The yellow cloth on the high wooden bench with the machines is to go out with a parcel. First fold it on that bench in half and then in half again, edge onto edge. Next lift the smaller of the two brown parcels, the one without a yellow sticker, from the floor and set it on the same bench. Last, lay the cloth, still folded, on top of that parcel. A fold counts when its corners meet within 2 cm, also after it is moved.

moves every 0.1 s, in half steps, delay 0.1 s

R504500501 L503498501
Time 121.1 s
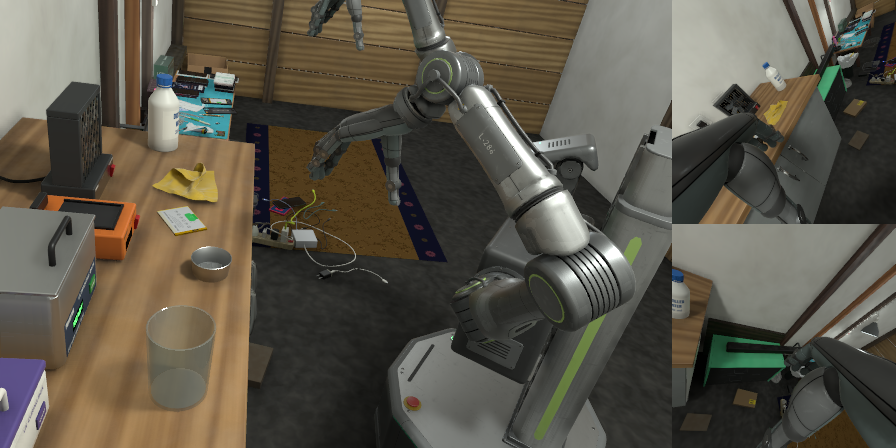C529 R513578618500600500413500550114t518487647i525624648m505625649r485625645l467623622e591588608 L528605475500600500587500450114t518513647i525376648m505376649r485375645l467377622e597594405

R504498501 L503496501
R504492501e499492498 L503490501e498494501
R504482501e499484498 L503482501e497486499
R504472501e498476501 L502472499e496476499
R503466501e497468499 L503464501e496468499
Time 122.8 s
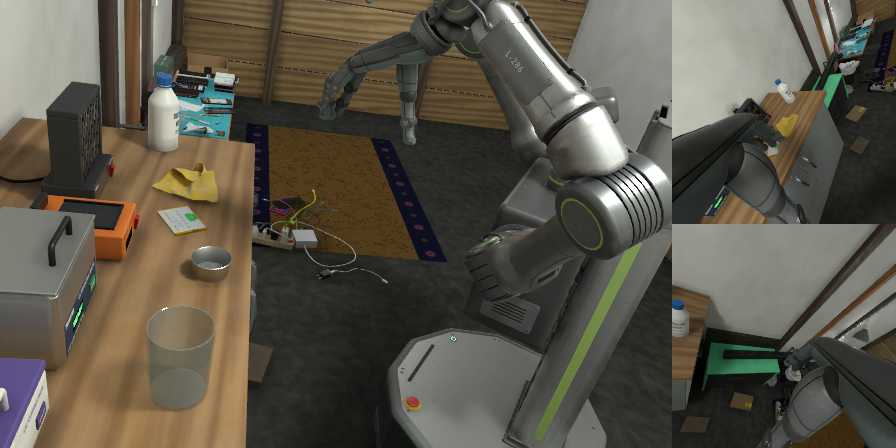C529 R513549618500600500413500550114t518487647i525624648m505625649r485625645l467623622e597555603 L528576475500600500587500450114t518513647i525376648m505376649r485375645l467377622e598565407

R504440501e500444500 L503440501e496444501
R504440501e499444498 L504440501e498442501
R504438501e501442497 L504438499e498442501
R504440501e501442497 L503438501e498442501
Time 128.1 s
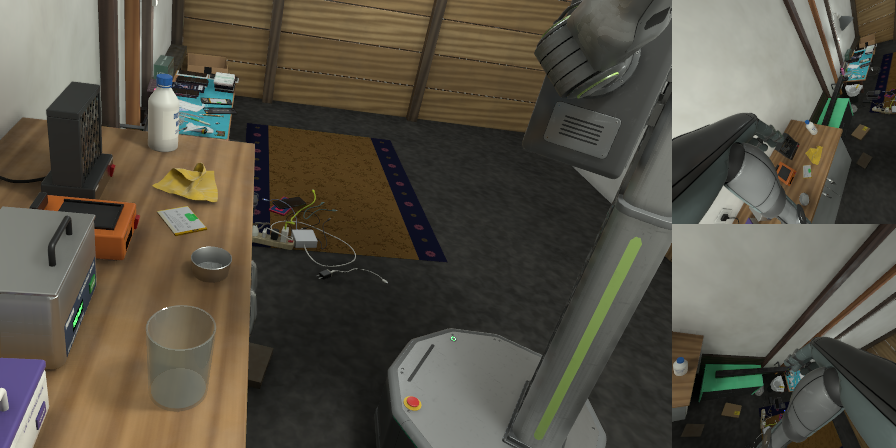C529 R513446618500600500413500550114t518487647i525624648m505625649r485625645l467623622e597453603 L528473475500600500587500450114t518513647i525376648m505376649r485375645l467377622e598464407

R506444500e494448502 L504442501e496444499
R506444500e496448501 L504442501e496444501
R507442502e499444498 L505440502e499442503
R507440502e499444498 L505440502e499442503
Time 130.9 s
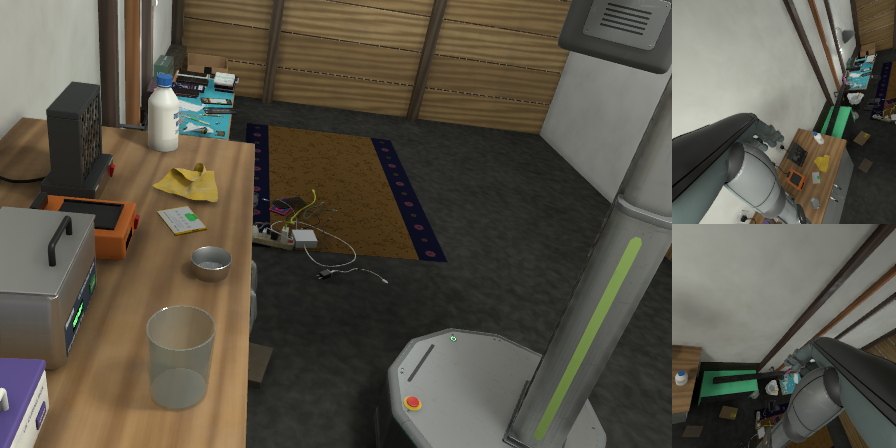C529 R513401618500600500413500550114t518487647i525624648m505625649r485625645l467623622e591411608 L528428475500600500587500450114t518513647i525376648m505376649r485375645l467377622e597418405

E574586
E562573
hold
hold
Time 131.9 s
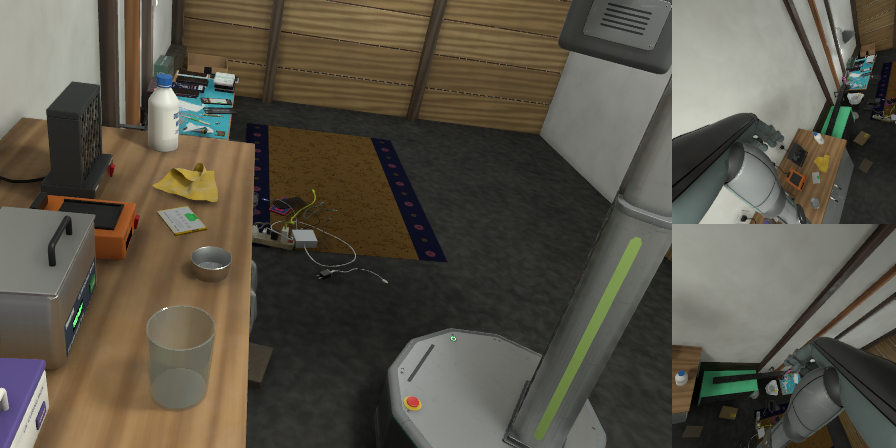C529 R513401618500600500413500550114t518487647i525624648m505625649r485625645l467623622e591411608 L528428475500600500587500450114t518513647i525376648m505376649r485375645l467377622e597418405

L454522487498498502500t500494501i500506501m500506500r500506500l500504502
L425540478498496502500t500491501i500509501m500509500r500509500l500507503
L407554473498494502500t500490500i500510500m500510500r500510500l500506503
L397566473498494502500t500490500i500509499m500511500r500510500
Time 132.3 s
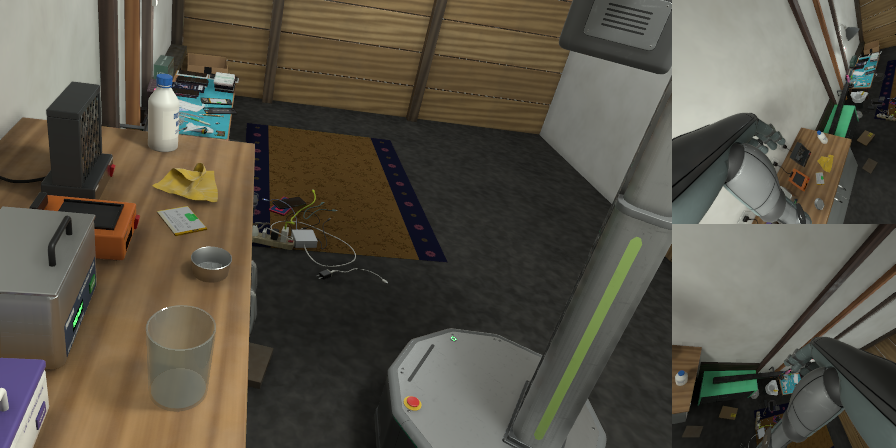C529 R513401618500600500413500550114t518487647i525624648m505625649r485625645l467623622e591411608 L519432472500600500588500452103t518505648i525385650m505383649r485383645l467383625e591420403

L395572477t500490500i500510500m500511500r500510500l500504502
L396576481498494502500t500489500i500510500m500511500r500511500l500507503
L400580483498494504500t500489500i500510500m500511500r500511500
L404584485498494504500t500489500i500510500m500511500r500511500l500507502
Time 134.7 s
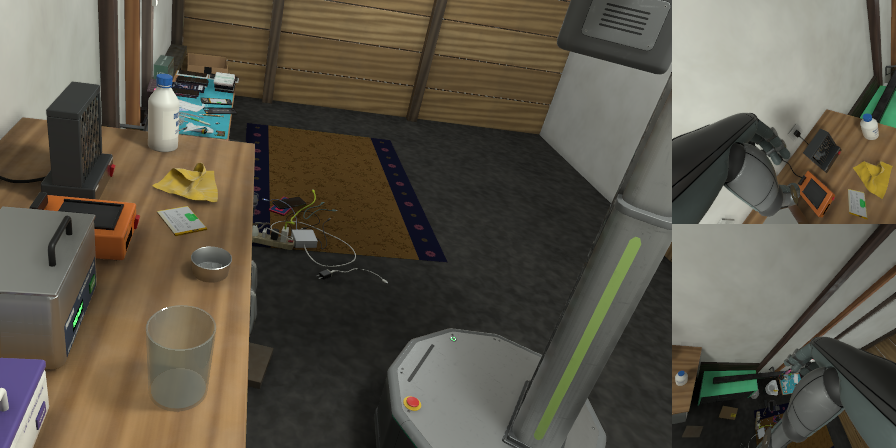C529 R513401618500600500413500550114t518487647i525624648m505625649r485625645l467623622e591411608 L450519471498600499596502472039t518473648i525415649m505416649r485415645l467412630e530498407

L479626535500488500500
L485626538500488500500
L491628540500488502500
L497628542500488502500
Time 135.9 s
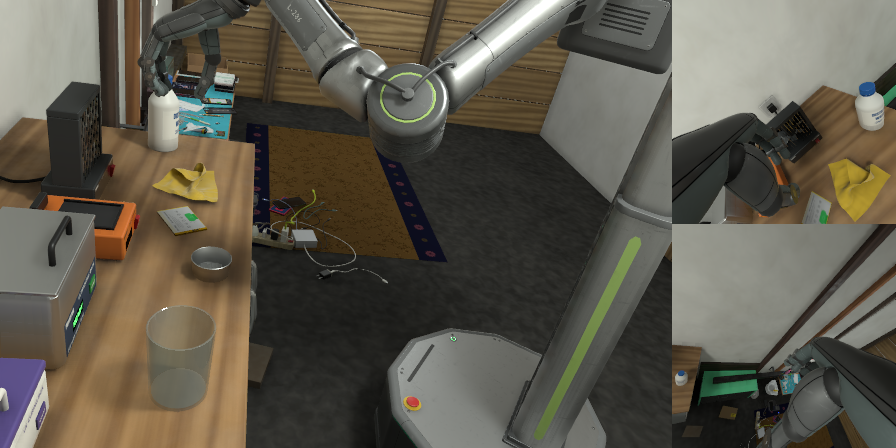C529 R513401618500600500413500550114t518487647i525624648m505625649r485625645l467623622e591411608 L450584493499600500600501495039t518473648i525415649m505416649r485415645l467412630e536559437

L527620535498492500500
L519608521
L512590510500498500500
L506558502
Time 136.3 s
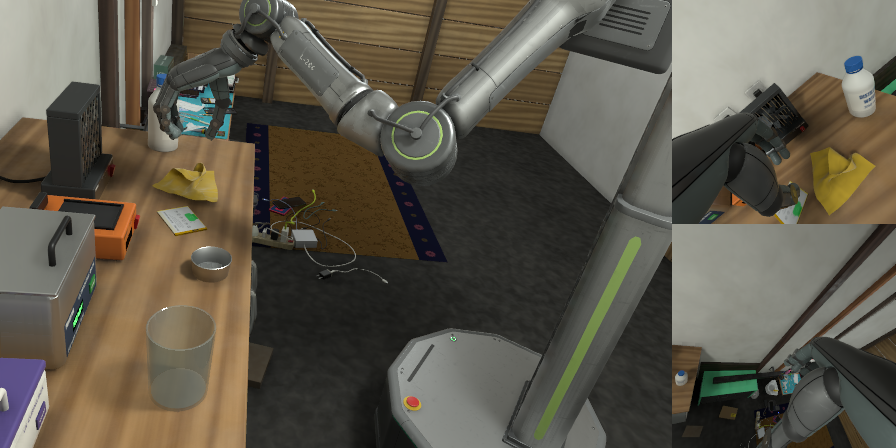C529 R513401618500600500413500550114t518487647i525624648m505625649r485625645l467623622e591411608 L453604499500600500600500500039t518473648i525415649m505416649r485415645l467412630e545573448

L504530500
hold
hold
hold
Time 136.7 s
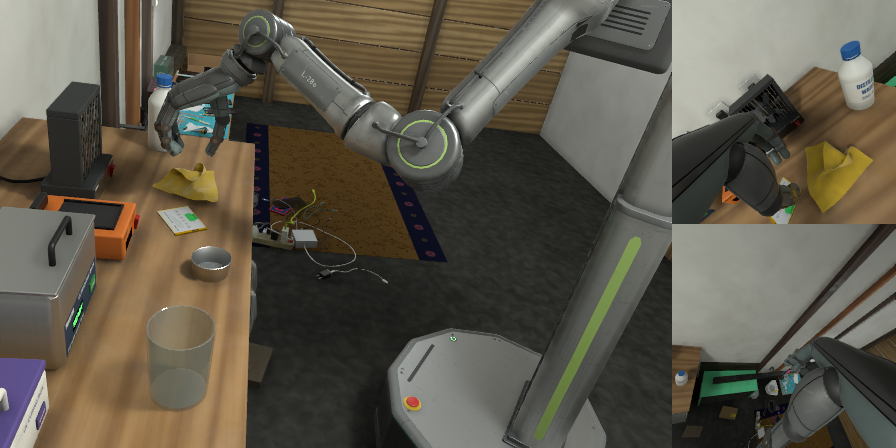C529 R513401618500600500413500550114t518487647i525624648m505625649r485625645l467623622e591411608 L454610499500600500600500500039t518473648i525415649m505416649r485415645l467412630e548576450

hold
hold
hold
L504492500
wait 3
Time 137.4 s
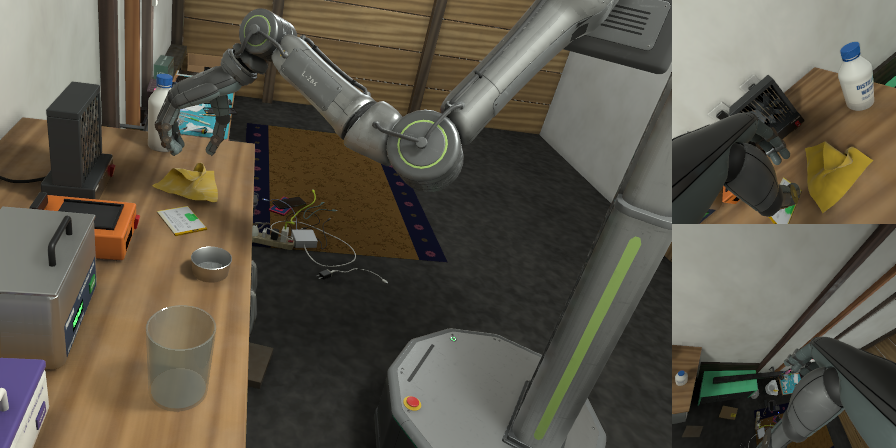C529 R513401618500600500413500550114t518487647i525624648m505625649r485625645l467623622e591411608 L454610499500600500600500500039t518473648i525415649m505416649r485415645l467412630e548576449

hold
L502500502500508502500t500497500i500503500m500504500r500504500l500504500
L500502504500516502500t500496500i500504500m500505500r500505500l500505500
L498506506502528502500i500504500m500505500r500505500l500505500
L496506506502534502500t500497500i500504500m500505500r500505500l500505500
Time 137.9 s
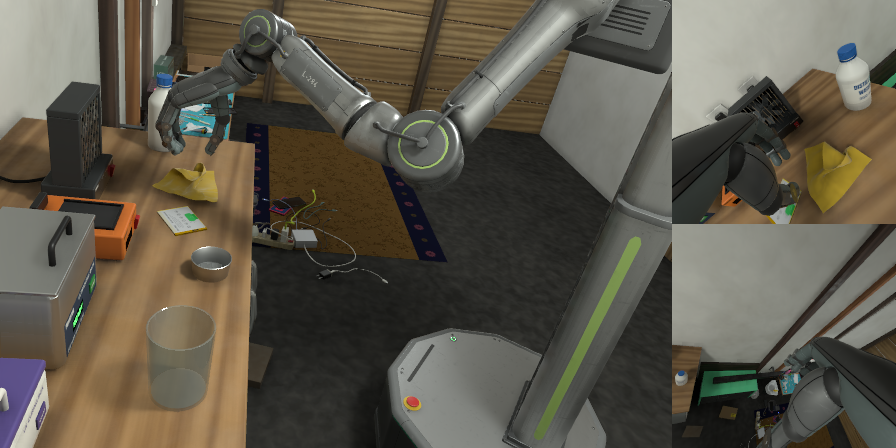C529 R513401618500600500413500550114t518487647i525624648m505625649r485625645l467623622e591411608 L454610499500600500600500496034t518470648i525418649m505419649r485418645l467416630e549576449

L496508506502540502500t500497500i500504500m500505500r500505500l500505500
L496508508502542502500t500497500i500504500m500505500r500505500l500505500
L496508508502542502500t500497500i500504500m500505500r500505500l500505500
L496506508502542502500t499497500i500504500m500505500r500505500l500505500
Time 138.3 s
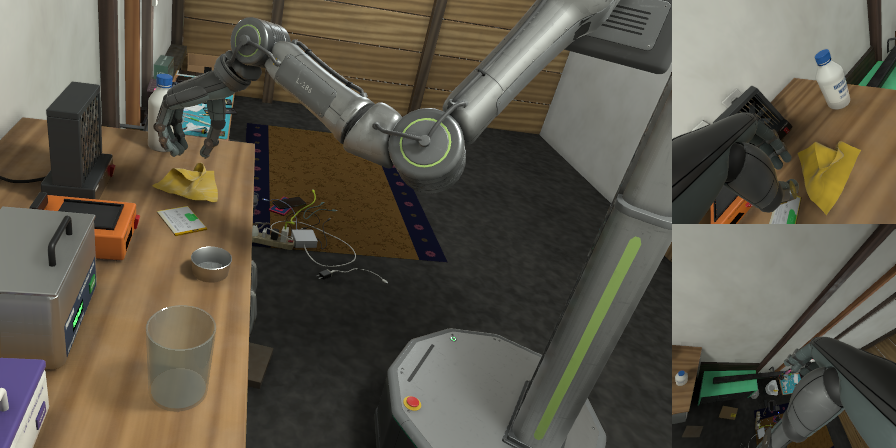C529 R513401618500600500413500550114t518487647i525624648m505625649r485625645l467623622e591411608 L453612500499600501597501475025t518467648i525423649m505425649r485424645l467422630e548574445

L496506508502542502500t499496500i500504500m500505500r500505500l500505500
L494508506502542502500t500496500i500504500m500505500r500505500l500505500
L494508506502542502500t500496500i500504500m500504500r500504500l500504500
L494508508502542502500t500496500i500504500
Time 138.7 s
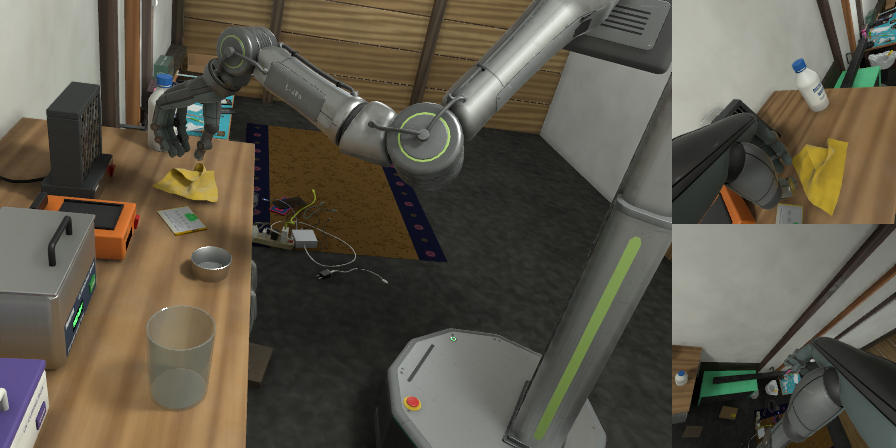C529 R513401618500600500413500550114t518487647i525624648m505625649r485625645l467623622e591411608 L451614501499600501587502451015t518462648i525428649m505431649r485431645l467428630e546571443

L496508508502542502500t500496500i500505500
L496506508502542502500t500496500
L496508508502542502500t500499500i501500500
L496508508502542502500t500494498i500503499m500502499
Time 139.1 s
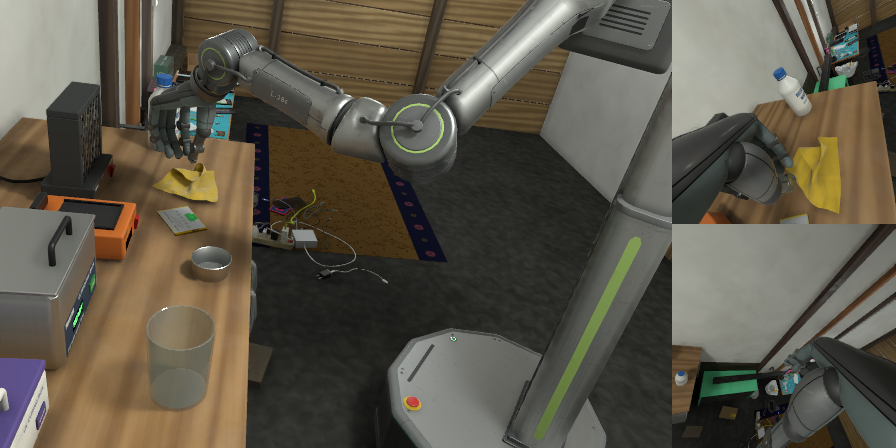C529 R513401618500600500413500550114t518487647i525624648m505625649r485625645l467623622e591411608 L450616503498600503572503431006t518458648i525433649m505434649r485433645l467430630e543569443

L494508508502542502500t500499500i500501500m499500500
L494506508502542502500t500498500m500501500
L496508506502542502500t501493498i500503499m500502499
L496512508502542502500t502485495i499507497m500504498
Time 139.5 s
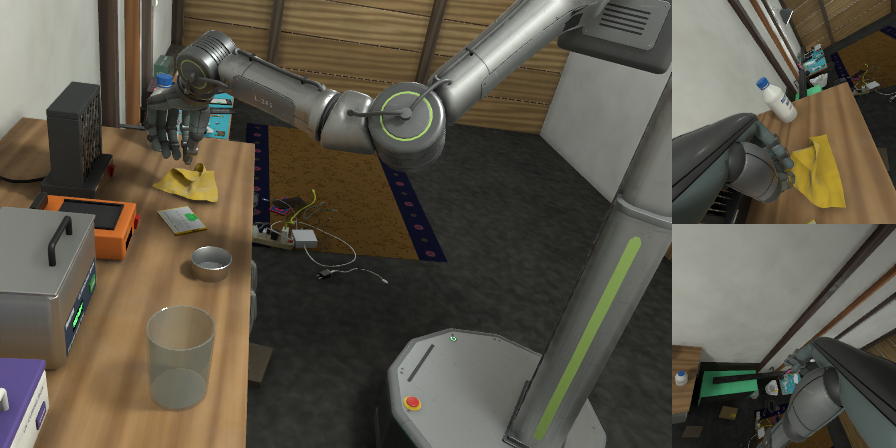C529 R513401618500600500413500550114t518487647i525624648m505625649r485625645l467623622e591411608 L449618504498600504553504415003t518455647i525434649m505434649r485433645l467430630e538566445

L496530506500538502500t500502501i500499500m500499500
L496546508500534502500
L500556504500522500500
L502552502500512500500
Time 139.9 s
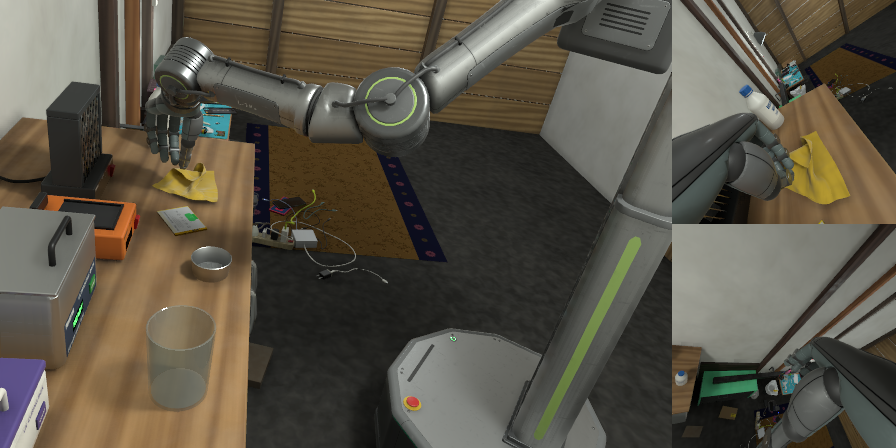C529 R513401618500600500413500550114t518487647i525624648m505625649r485625645l467623622e591411608 L447623505498600505532506405000t518453647i525435649m505435648r485433645l467430630e533563451

L504534502
hold
hold
hold
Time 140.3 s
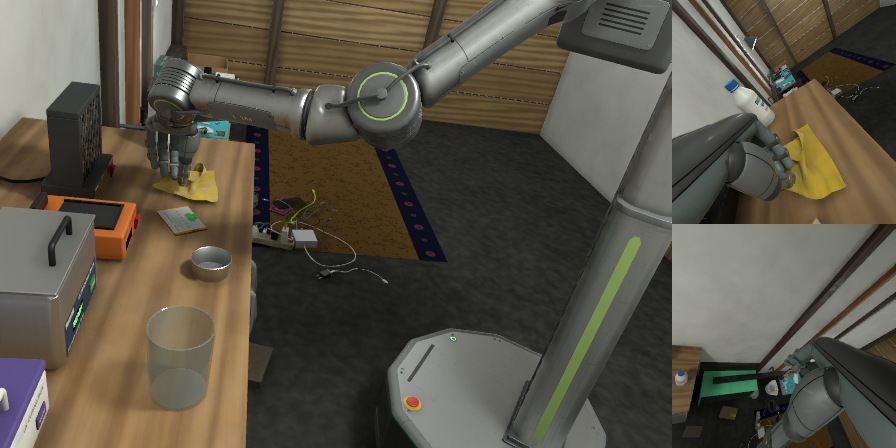C529 R513401618500600500413500550114t518487647i525624648m505625649r485625645l467623622e591411608 L447630505499600506527506404003t518455648i525434649m505434649r485433645l467430630e531564456

hold
hold
L502498500
L504500500
L504504500
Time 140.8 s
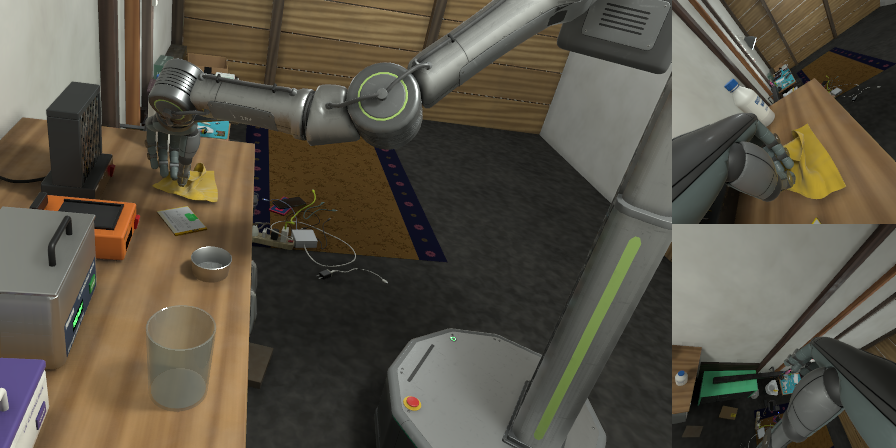C529 R513401618500600500413500550114t518487647i525624648m505625649r485625645l467623622e591411608 L447630505499600505527506404003t518455648i525434649m505434649r485433645l467430630e531564456

L504506502
L502506502
L502504502
L504504502
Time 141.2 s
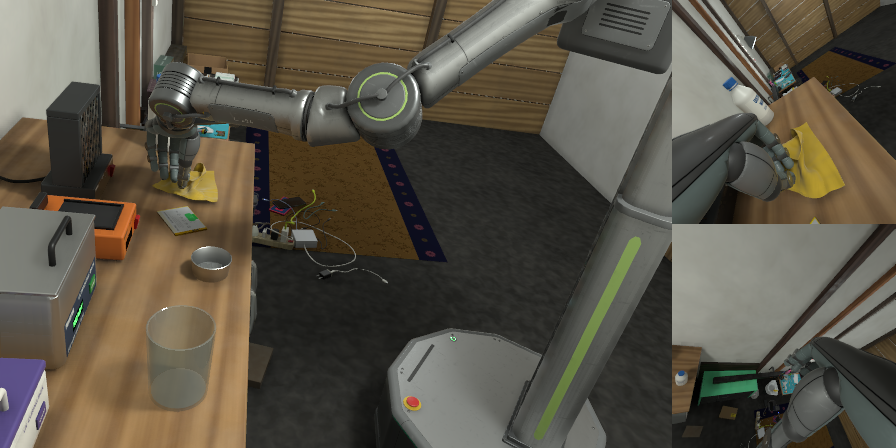C529 R513401618500600500413500550114t518487647i525624648m505625649r485625645l467623622e591411608 L447632505499600505527506404003t518455648i525434649m505434649r485433645l467430630e531564456

L504504502
L504504500
hold
hold
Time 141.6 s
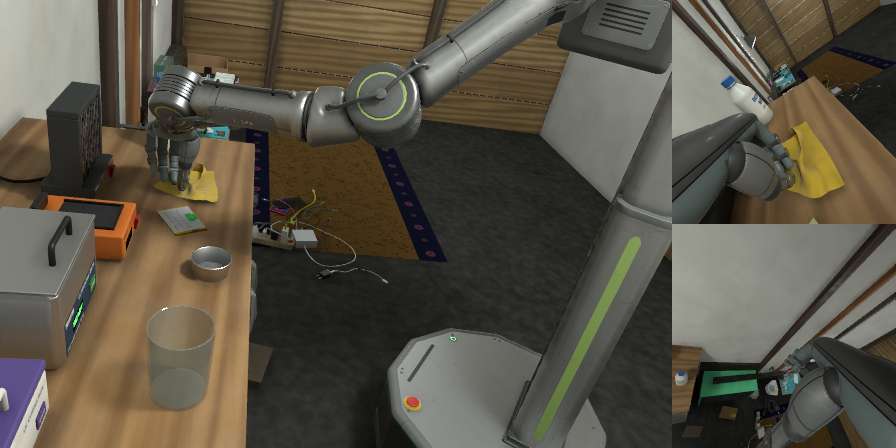C529 R513401618500600500413500550114t518487647i525624648m505625649r485625645l467623622e591411608 L447633505499600505527506404003t518455648i525434649m505434649r485433645l467430630e531564457

hold
hold
L504498502
L504502502
L504504502
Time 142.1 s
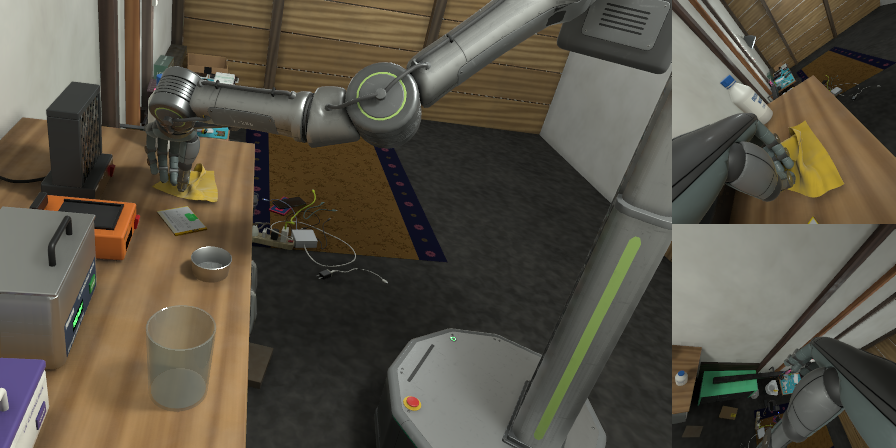C529 R513401618500600500413500550114t518487647i525624648m505625649r485625645l467623622e591411608 L447633505499600505527506404003t518455648i525434649m505434649r485433645l467430630e531564457

L502504500
L502502500
hold
hold
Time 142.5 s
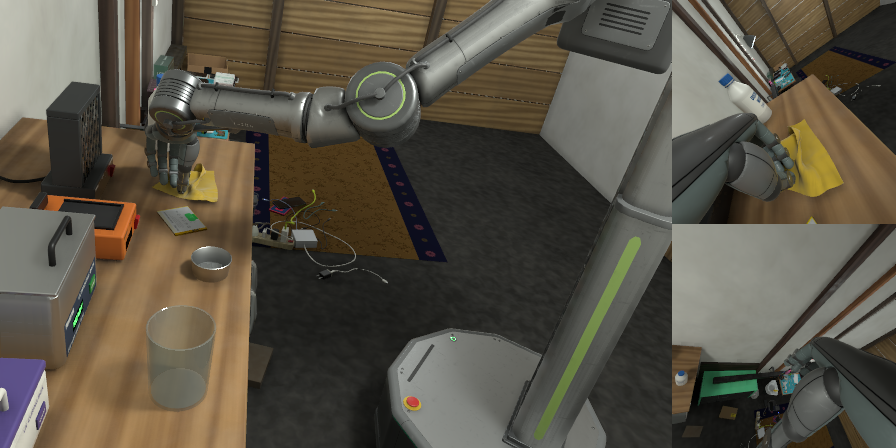C529 R513401618500600500413500550114t518487647i525624648m505625649r485625645l467623622e591411608 L447634505499600505527506404003t518455648i525434649m505434649r485433645l467430630e531564458

hold
L504498500
L504500502
L504504502
L504506502
L502504500
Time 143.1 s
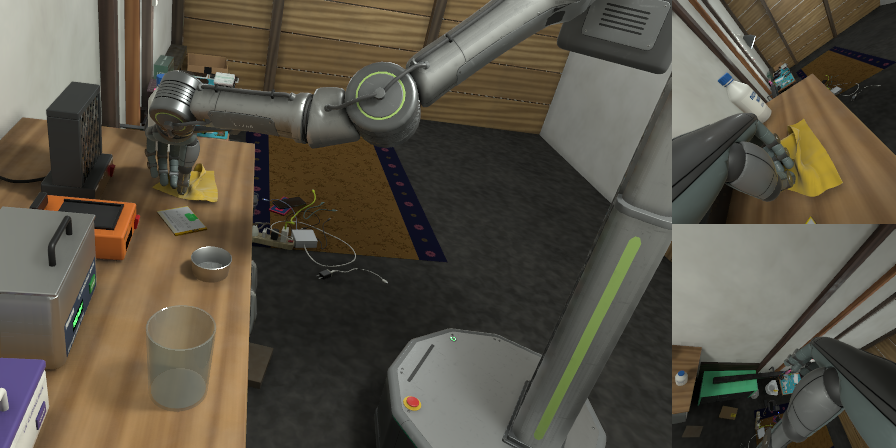C529 R513401618500600500413500550114t518487647i525624648m505625649r485625645l467623622e591411608 L447635506499600505527506404003t518455648i525434649m505434649r485433645l467430630e531564458

L504504500
hold
Lt499500500
hold
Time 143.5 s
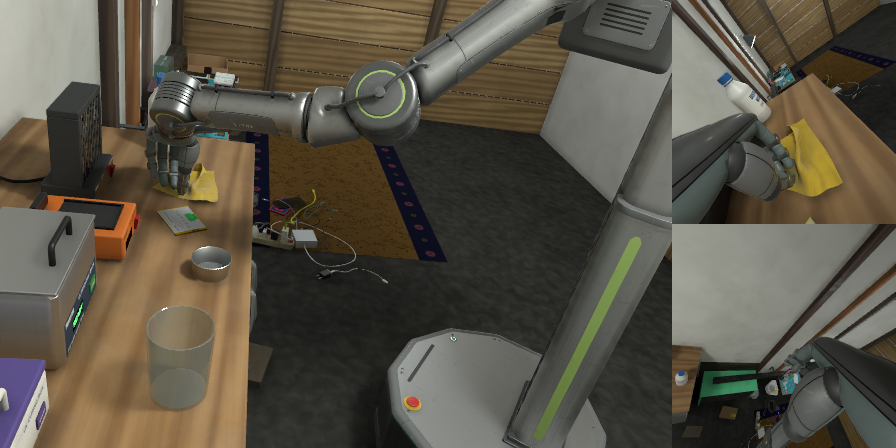C529 R513401618500600500413500550114t518487647i525624648m505625649r485625645l467623622e591411608 L447635506499600505527505404002t518455648i525434649m505434649r485433645l467430630e530564459

hold
Lt499504500i500496500m500496500r500497500l500497500
L502504506t499508500i500493500m500493500r500493500l500494500
L502504508t499514501i500490501m500490501r500490500l500492500
L500502510t499518501i500489501m500489501r500489500l500491500
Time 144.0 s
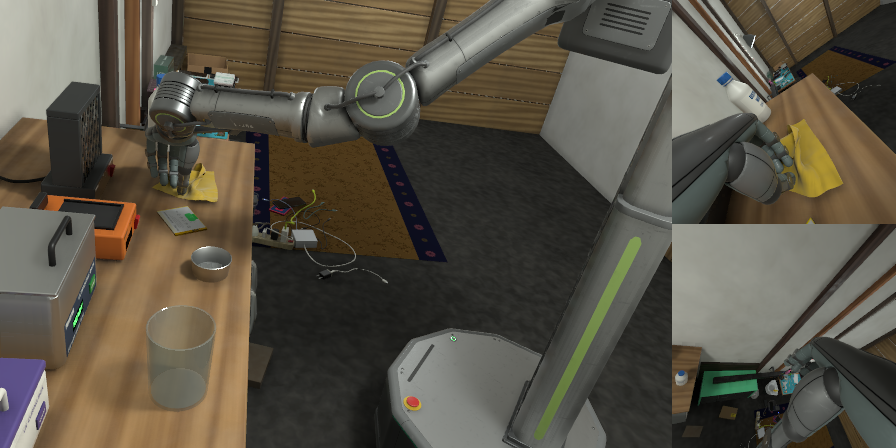C529 R513401618500600500413500550114t518487647i525624648m505625649r485625645l467623622e591411608 L447635506499600505527505404010t518458647i525429649m505429649r485428645l468426630e530564459

L502504508t499521500i500489500m500489500r500489500l500490500
L502504506t499524500i500489500m500489500r500489500l500488500
L502504504t500525500i500489500m500489500r500490500l500488500
L502504504t500525499i500489500m500489500r500490500l500488500
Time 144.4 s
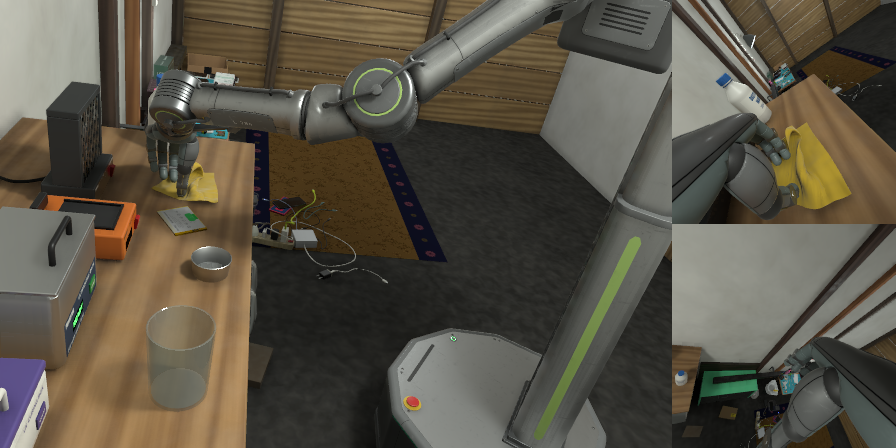C529 R513401618500600500413500550114t518487647i525624648m505625649r485625645l467623622e591411608 L446635508499600505527505404043t517476647i525415649m505415649r485414645l468412630e530564461

L504506504t501524499i500490500m500490500r500489500l500491500
R506502502 L504506506t501521498i500490500m500490500r500489500l500493500
L504506506t501518498i500489500m500490500r500489500l500491500
L504504506t501514498i500489500m500489500r500489500l500491499
